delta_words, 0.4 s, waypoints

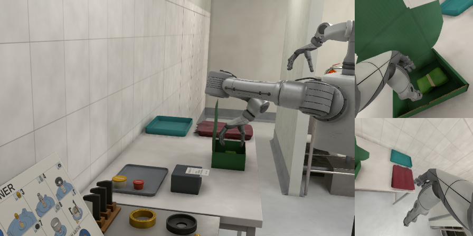R 675 181 2030, 0 100 0, -78 0 63, 104, tips 9 -10 133, 25 112 135, 7 113 135, -11 113 131. L 288 528 1734, 0 100 1, 99 0 -14, 71, tips 11 -7 134, 24 -94 135, 6 -94 135, -11 -95 131. Base. Camera 626, 1 23 97, 100 -4 0

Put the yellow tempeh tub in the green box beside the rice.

R left 1 up 1 near 1 tipaway 0 L left 25 up 19 near 144 ccw 11t500500500i500501500m500500500r500500500 B500500500
